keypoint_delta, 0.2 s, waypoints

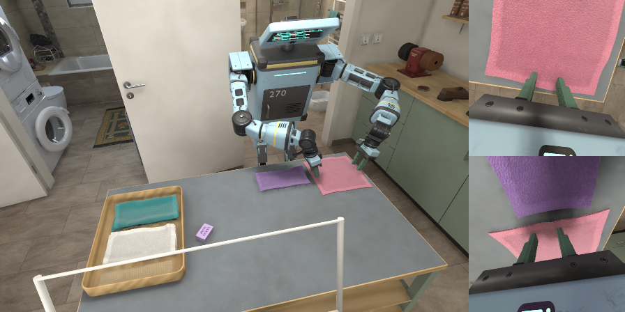R 358 871 1012, 30 95 4, -18 1 98, 39. L 574 871 1052, -31 95 -6, -16 1 99, 39. Base. Camera 910, -3 60 80, 100 4 0

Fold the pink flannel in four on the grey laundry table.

R508504498500501502501499503 L508504497500499504500501504 B500499500
